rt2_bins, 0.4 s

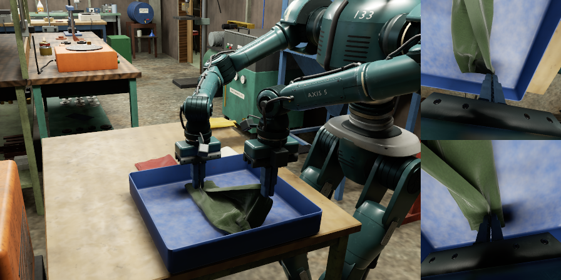R 504 -61 33, -1 0 -100, 100 -6 -1, 5. L 427 143 96, 1 0 -100, -100 9 -1, 2. Base. Camera 891 757 518, -43 -83 -37, -89 45 2

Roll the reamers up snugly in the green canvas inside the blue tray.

0 128 128 128 128 128 128 251 128 128 128 128 128 128 244 128 128 128
